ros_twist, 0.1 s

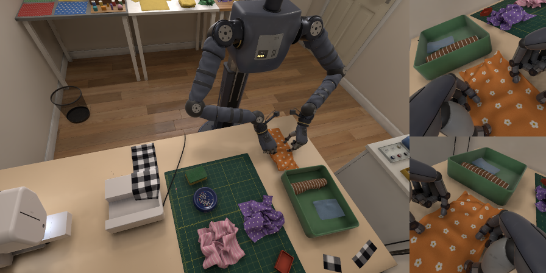R 426 10 766, -4 35 -93, 99 13 0, 25, tips 15 19 124, 15 74 125, 6 43 74, -10 40 66, -21 39 60. L 434 115 767, -5 -35 -94, -99 16 0, 25, tips 15 -19 125, 15 -74 125, 6 -44 74, -10 -40 66, -22 -39 60. Base. Camera 874 -573 1677, -54 23 -81, 28 96 8

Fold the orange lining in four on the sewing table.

right_twist: {linear: {x: 0.000, y: 0.002, z: -0.013}, angular: {x: 0.00, y: 0.00, z: 0.00}}
right_gripper: {position: 0.025}
right_thumb: {thumb_x: 0.000, thumb_y: 0.000, thumb_z: 0.000}
right_index: {index_x: 0.000, index_y: 0.000, index_z: 0.000}
right_middle: {middle_x: 0.000, middle_y: 0.000, middle_z: 0.000}
right_ring: {ring_x: 0.000, ring_y: 0.000, ring_z: 0.000}
right_little: {little_x: 0.000, little_y: 0.000, little_z: 0.000}
left_twist: {linear: {x: 0.002, y: -0.012, z: -0.008}, angular: {x: 0.00, y: 0.00, z: 0.00}}
left_gripper: {position: 0.025}
left_thumb: {thumb_x: 0.000, thumb_y: 0.000, thumb_z: 0.000}
left_index: {index_x: 0.000, index_y: 0.000, index_z: 0.000}
left_middle: {middle_x: 0.000, middle_y: 0.000, middle_z: 0.000}
left_ring: {ring_x: 0.000, ring_y: 0.000, ring_z: 0.000}
left_little: {little_x: 0.000, little_y: 0.000, little_z: 0.000}
cmd_vel: {linear: {x: 0.000, y: 0.000}, angular: {z: 0.00}}
